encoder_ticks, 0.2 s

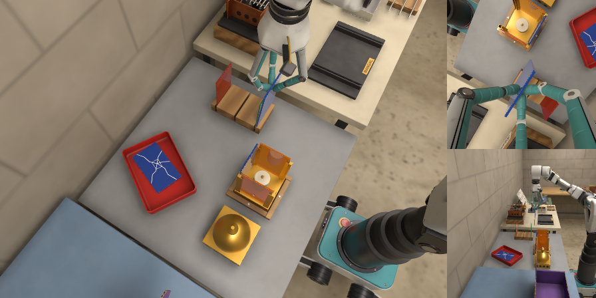R joints 126 24 -85 105 120 -102 87, 502 -9 331, 0 -5 -100, 100 -4 0, 1, tips 0 -8 199, 5 3 198, -6 3 198. Torso joints 265. Base. Camera 409 376 872, 19 -35 -92, -88 -48 0
3479,2320,1081,3241,3414,890,3035,1,0,-8,199,5,3,198,-6,3,198,265,0,0,2048

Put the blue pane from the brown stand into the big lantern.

3506,2248,1098,3271,3460,912,3135,4,0,8,192,-1,-9,193,-2,-8,194,265,0,0,2048
